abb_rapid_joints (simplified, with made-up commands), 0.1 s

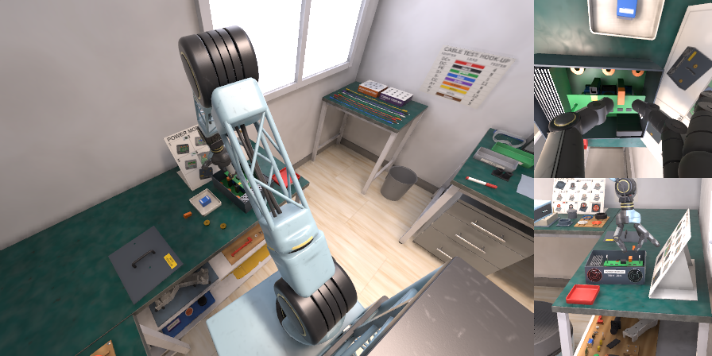R joints -2 37 -8 105 -7 32 -11, 741 -82 118, 10 -15 -98, 97 23 7, 30, tips 0 -28 175, 30 123 159, 0 25 178, -30 125 157. Torso joints 480. Camera 6 159 861, 58 -38 -73, -55 -84 0
MoveAbsJ [-2.2,37.0,-7.5,104.7,-7.3,32.2,-10.7], v10, fine, tool0;
g_MoveTo 29.9;
Set_thumb [0.0,-27.9,175.5];
Set_index [30.3,122.7,158.9];
Set_middle [0.0,25.3,177.6];
Set_ring [-30.3,125.0,156.7];
Set_torso [479.5];

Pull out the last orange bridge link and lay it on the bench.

MoveAbsJ [-2.0,38.9,-7.5,104.9,-7.4,30.1,-10.5], v150, fine, tool0;
g_MoveTo 30.4;
Set_thumb [0.0,-28.7,175.5];
Set_index [30.3,124.8,156.9];
Set_middle [0.0,25.5,177.6];
Set_ring [-30.3,125.5,156.4];
